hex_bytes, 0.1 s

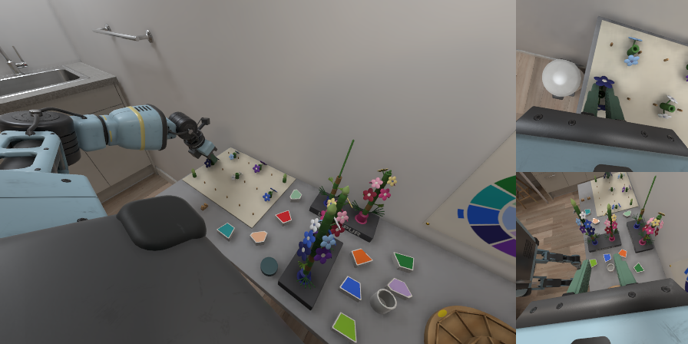R 306 193 100, -54 73 41, 61 0 79, 42. L -186 495 626, 25 91 34, 80 0 -60, 13. Base. Head 44 42. Camera 522, 0 67 74, 100 0 0

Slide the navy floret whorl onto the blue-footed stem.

8008008008008008009EB8397FF783800800800FFF800800800800800
